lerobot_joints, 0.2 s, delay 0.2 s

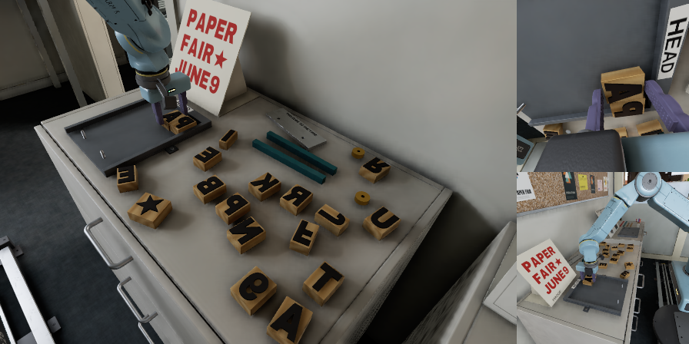R joints -7 50 22 91 -38 51 -63, 590 206 35, 0 0 -100, 100 0 0, 55. Torso joints 410. Base. Camera 305 -387 434, 53 52 -67, 71 -70 2
{"j1.pos": -7.4, "j2.pos": 49.8, "j3.pos": 21.9, "j4.pos": 91.1, "j5.pos": -37.6, "j6.pos": 51.1, "j7.pos": -63.3, "grip.pos": 76, "t1.pos": 410.2, "forward.pos": 0.0, "left.pos": 0.0, "turn_left.pos": 0.0}

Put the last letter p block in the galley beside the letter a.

{"j1.pos": -5.8, "j2.pos": 45.1, "j3.pos": 17.4, "j4.pos": 94.6, "j5.pos": -31.1, "j6.pos": 50.1, "j7.pos": -47.7, "grip.pos": 76, "t1.pos": 410.2, "forward.pos": 0.0, "left.pos": 0.0, "turn_left.pos": 0.0}
